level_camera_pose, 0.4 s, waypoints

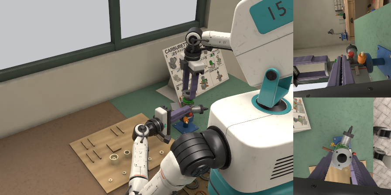R 189 717 1125, 0 100 -1, 36 -1 -93, 57. L 180 775 1078, 77 0 64, 3 100 -3, 3. Base. Camera 914, 0 55 83, 100 -1 0
R547679531500600499536499407057 L545694520577500564503600497003 B500500500

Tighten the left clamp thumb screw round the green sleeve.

R547679531500600500536500407047 L545694520577500564500600499018
